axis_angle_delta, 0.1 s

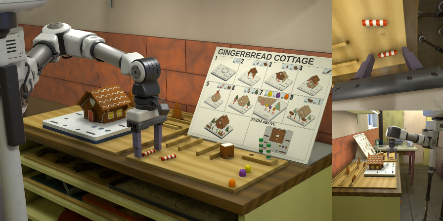R 529 -229 878, 0 0 -100, -99 16 0, 67. Base. Camera -602 -1051 1360, 80 54 -26, 55 -83 -2

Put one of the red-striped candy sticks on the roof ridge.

position: 0.0 0.0 0.0; rotation: -0.15 -0.17 0.97 0.2
base: 0.0 0.0 0.0
